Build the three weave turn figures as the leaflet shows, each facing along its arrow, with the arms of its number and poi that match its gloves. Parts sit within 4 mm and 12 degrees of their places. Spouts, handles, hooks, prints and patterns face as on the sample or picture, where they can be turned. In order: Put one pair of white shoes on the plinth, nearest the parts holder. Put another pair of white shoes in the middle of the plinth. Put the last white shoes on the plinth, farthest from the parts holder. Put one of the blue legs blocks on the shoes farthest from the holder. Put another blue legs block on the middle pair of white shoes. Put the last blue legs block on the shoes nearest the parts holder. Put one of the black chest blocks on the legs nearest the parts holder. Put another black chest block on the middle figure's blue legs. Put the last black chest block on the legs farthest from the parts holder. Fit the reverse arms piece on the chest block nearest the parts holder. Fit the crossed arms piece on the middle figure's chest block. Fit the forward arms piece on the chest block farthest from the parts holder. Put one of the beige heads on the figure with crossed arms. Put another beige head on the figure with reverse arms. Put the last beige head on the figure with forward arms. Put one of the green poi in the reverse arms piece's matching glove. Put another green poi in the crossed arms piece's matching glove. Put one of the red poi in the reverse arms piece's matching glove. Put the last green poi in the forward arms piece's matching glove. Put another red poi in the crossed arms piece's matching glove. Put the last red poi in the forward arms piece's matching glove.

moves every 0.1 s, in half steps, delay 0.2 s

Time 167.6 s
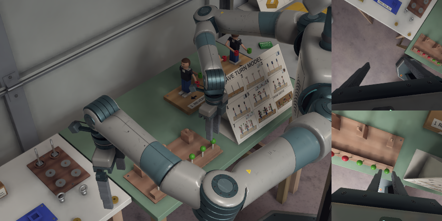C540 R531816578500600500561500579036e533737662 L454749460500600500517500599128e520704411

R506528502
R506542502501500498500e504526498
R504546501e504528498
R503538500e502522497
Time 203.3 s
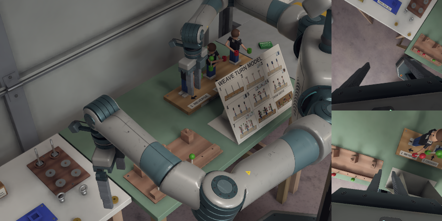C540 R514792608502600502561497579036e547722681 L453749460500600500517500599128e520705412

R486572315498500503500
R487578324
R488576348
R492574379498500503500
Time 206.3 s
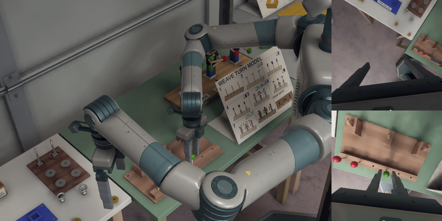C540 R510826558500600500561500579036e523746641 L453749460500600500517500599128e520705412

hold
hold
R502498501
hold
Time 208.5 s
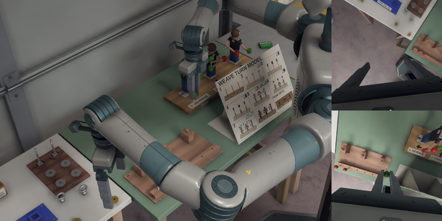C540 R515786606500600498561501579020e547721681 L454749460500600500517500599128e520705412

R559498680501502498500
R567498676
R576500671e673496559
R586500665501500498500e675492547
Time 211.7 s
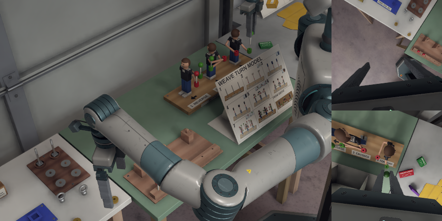C540 R585790715503600497561500579020e666717698 L454749461500600500517500599128e520705412

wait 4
R498510499506500499500
R497520500510500497500
R498526499510500497500
R498526499
R501522498
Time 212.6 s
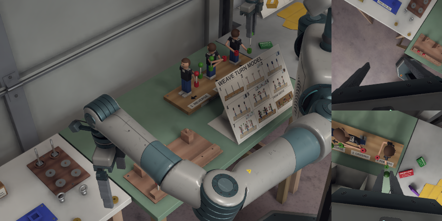C540 R584792715504600500561498579020e665716698 L454749460500600500517500599128e520705412

R501518498
R503520500502500501500
R503522500e499506502
R503522500e499508502
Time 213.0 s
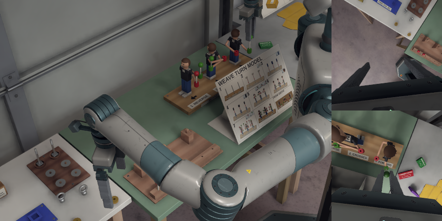C540 R584796715504600502561496579020e664716699 L454749461500600500517500599128e520705412

R501516498
hold
hold
R503500500
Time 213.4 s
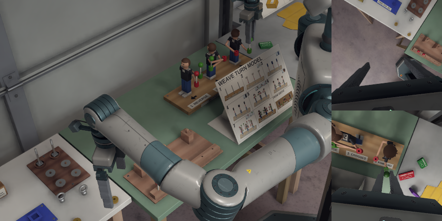C540 R584799715504600502561496579020e664717699 L454749461500600500517500599128e520705412

hold
hold
hold
R501498498500500500513
hold
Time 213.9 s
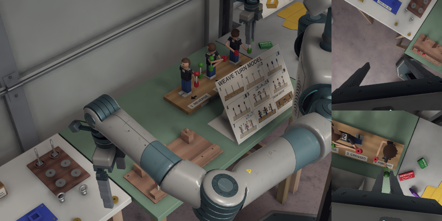C540 R584799715504600502561496579020e664717699 L454749460500600500517500599128e520705412

hold
hold
hold
hold
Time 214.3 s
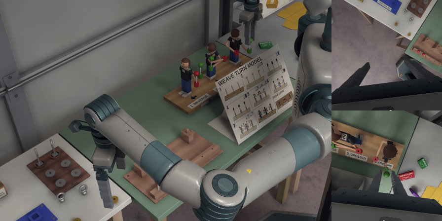C540 R584799715504600502561496579033e664717699 L454749460500600500517500599128e520705412

hold
hold
R502488497
R502476497
R502456497
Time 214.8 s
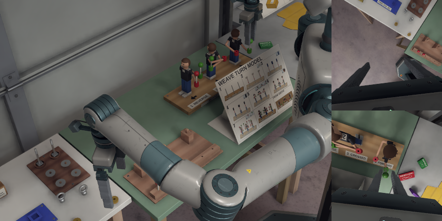C540 R584799715504600502561496579033e664717699 L454749461500600500517500599128e520705412

R501444496
R491450485
R480464471
R459480442
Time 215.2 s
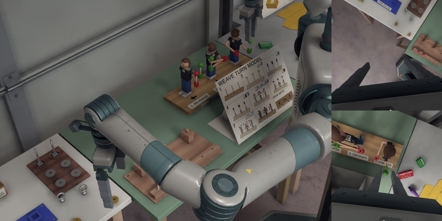C540 R584792715504600502561496579033e665716698 L454749460500600500517500599128e520705412

R436490413e443508526
R416496384499500502500e418512532
R401498365
R394498351
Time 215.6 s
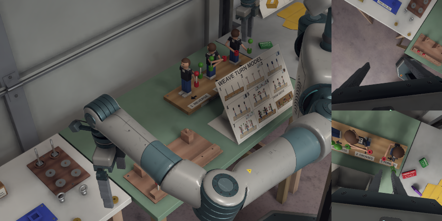C540 R576790704504600503561496579033e658717701 L454749461500600500517500599128e520705412

R391498344
R392498340
R394498338499500502503
R395498337
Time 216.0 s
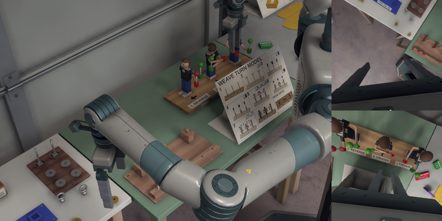C540 R558790681503600503561496579033e636718707 L454749460500600500517500599128e520705412

R398498337498500503500e299510496
R399500335e297510482
R403504336e294506464 Le498498503
R406510333e292510449
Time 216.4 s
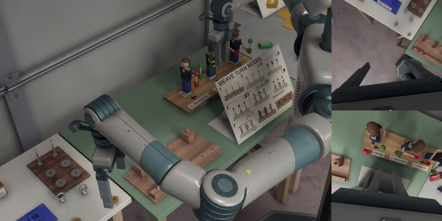C540 R542790656503600502561496579036e606720708 L453749460500600500517500599128e520705412

R408520332
R411526329498500503500
R414530329
R418536327
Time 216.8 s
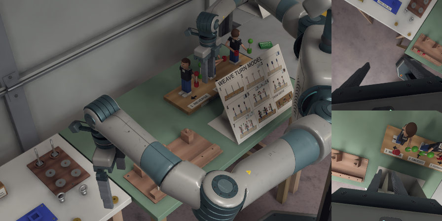C540 R527793630502600502561497579036e573722698 L453750460500600500517500599128e520705412

R422538325e333532372
R425540325e346530362
R426538323498498503500
R429540323
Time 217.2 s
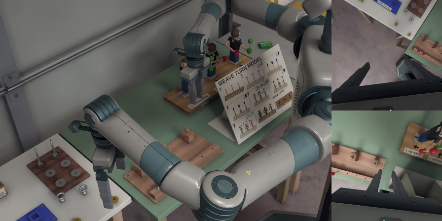C540 R513799603502600502561498579036e546727680 L453749460500600500517500599128e520705412

R430540321
R431540320498500503500
R433540321
R438538325
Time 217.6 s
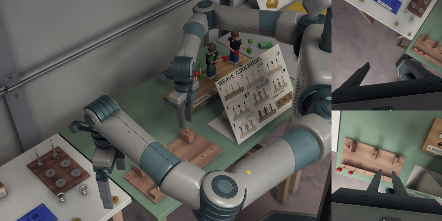C540 R503804578502600501561498579036e531731661 L453750460500600500517500599128e520704412

R441538333e444526335
R451538356498500503500
R459536385
R471532424
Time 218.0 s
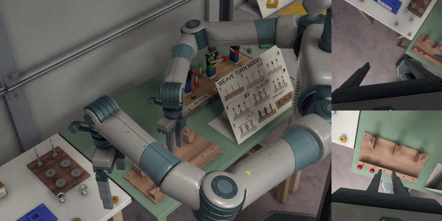C540 R493811548502600501561499579036e517737628 L453750460500600500517500599128e520704412

R482524458
R491516483
R497510495
R500504500
